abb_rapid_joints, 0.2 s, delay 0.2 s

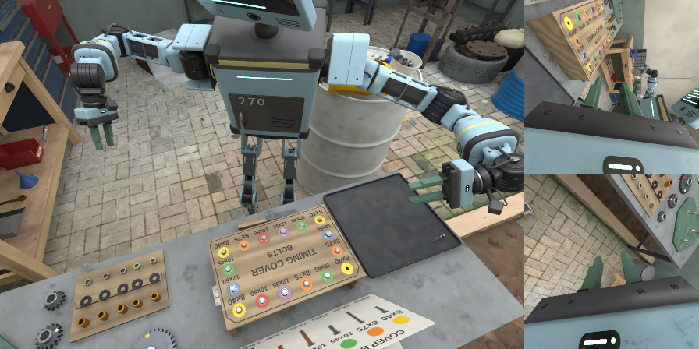R joints 100 110 -73 129 89 -71 120, 344 -498 267, 43 0 -90, 89 -16 42, 33. L joints 47 75 -19 81 -34 86 -12, 452 422 293, 16 -94 -31, -29 -35 89, 32. Torso joints 464. Base. Camera 885 102 838, -63 -10 -77, -13 99 -2
T_ROB_R: MoveAbsJ [100.2,110.3,-72.7,129.2,89.5,-71.0,120.1], vmax, fine, tool0;
T_ROB_R: g_MoveTo 32.9;
T_ROB_L: MoveAbsJ [47.1,74.5,-19.3,81.4,-34.0,85.9,-11.7], vmax, fine, tool0;
T_ROB_L: g_MoveTo 32.1;
Set_torso [463.6];
Set_base [0.0,0.0,0.0];

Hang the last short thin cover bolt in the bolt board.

T_ROB_R: MoveAbsJ [100.1,110.2,-72.7,129.2,89.4,-71.0,120.2], vmax, fine, tool0;
T_ROB_L: MoveAbsJ [36.0,85.2,-19.7,77.6,-24.2,82.0,-3.0], vmax, fine, tool0;
